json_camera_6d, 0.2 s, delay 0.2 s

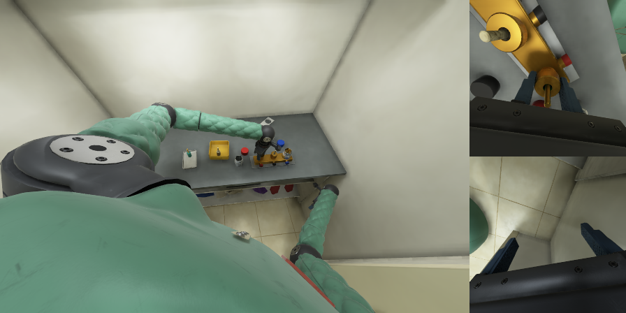R 572 325 1106, 1 56 83, 78 -52 35, 110. L 164 -2 983, 0 56 83, -65 63 -42, 39. Base. Head 34 55. Camera 1677, 0 -56 -83
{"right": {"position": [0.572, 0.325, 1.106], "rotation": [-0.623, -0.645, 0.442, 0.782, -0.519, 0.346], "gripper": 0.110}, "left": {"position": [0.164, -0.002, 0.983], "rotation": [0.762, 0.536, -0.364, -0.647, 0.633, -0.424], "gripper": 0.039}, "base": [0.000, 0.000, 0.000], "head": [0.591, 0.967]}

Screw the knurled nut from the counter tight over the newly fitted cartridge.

{"right": {"position": [0.571, 0.325, 1.106], "rotation": [-0.623, -0.645, 0.442, 0.782, -0.519, 0.346], "gripper": 0.110}, "left": {"position": [0.163, -0.002, 0.982], "rotation": [0.711, 0.582, -0.396, -0.704, 0.589, -0.397], "gripper": 0.000}, "base": [0.000, 0.000, 0.000], "head": [0.590, 0.967]}
